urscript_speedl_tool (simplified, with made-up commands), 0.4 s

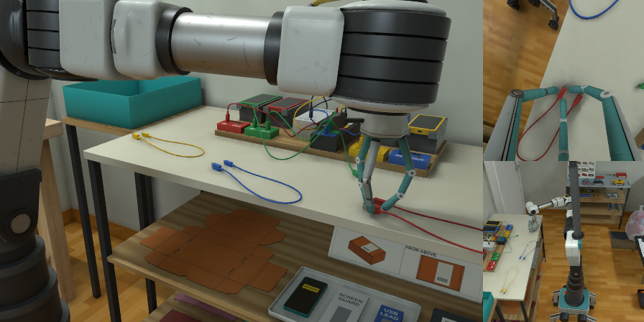R 263 386 753, 0 100 0, 62 0 78, 25, tips 0 -19 199, 17 10 200, -16 9 200. Base. Camera 403, 0 36 93, 100 0 0

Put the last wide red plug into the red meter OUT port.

speedl(in_tool([0.001, 0.001, 0.002, 0.00, 0.00, 0.00]), a=5)
rq_move(228)
set_thumb([0.000, 0.011, 0.000])
set_index([-0.009, -0.007, 0.000])
set_middle([0.010, -0.007, 0.000])
set_base([0.000, 0.000, 0.000])
